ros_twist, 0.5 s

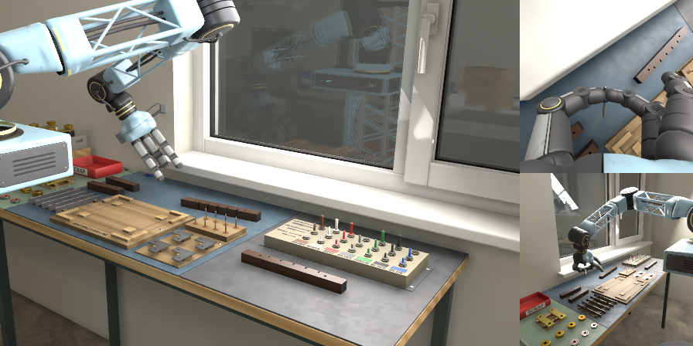R 672 121 92, 33 -45 -83, -66 -74 14, 0, tips 0 -14 158, 30 100 174, 0 8 160, -30 101 173. Camera -450 -945 509, 80 53 -27, 55 -83 2

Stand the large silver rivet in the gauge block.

twist: {linear: {x: -0.032, y: -0.275, z: 0.036}, angular: {x: -0.21, y: -0.15, z: 0.01}}
gripper: {position: 0.000}
thumb: {thumb_x: 0.000, thumb_y: -0.002, thumb_z: 0.001}
index: {index_x: 0.000, index_y: -0.005, index_z: 0.003}
middle: {middle_x: 0.000, middle_y: 0.002, middle_z: 0.002}
ring: {ring_x: 0.000, ring_y: -0.003, ring_z: 0.001}
